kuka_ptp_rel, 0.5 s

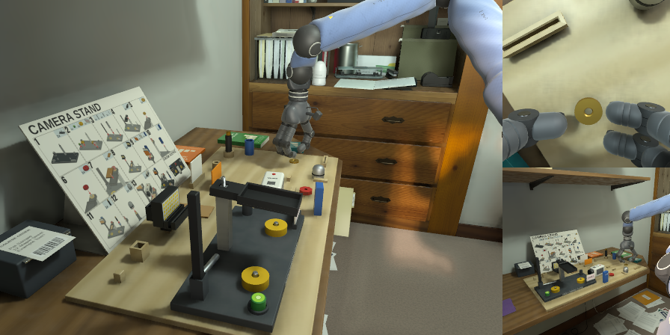R joints 42 138 -65 115 -65 25 70, 172 -853 40, 0 -1 -100, 98 19 -1, 34, tips 0 -29 159, 15 27 160, -15 27 160. Torso joints 413. Base. Camera 913 -4 461, -51 -77 -39, -83 56 0

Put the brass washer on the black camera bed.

PTP_REL {A1 0.88, A2 -1.16, A3 -2.27, A4 0.15, A5 1.32, A6 -1.42, A7 0.22}
GRIP(34.1)
